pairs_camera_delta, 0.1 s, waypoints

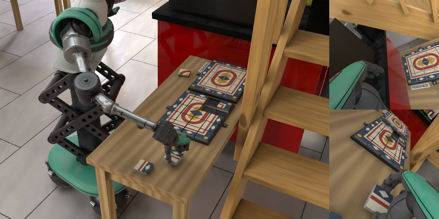R 35 172 1509, -1 80 59, 51 -51 69, 50, tips 15 15 124, 23 79 125, 6 79 125, -10 40 62, -21 40 56. L 135 -566 1938, -1 80 59, -99 -10 12, 96, tips 15 12 123, 21 -106 124, 4 -106 125, -13 -107 122, -28 -104 102. Camera 1081, 1 -80 -60

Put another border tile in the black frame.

R: position x=+30 y=-52 z=+36 rotation rx=+0.2 ry=-0.2 rz=-0.7 grip=-14 thumb thumb_x=+1 thumb_y=+22 thumb_z=-4 index index_x=-1 index_y=-12 index_z=-1 middle middle_x=+0 middle_y=-13 middle_z=-3 ring ring_x=+0 ring_y=+0 ring_z=-3 little little_x=+0 little_y=+0 little_z=-2 | L: position x=+1 y=+1 z=+0 rotation rx=+0.0 ry=+0.1 rz=+0.1
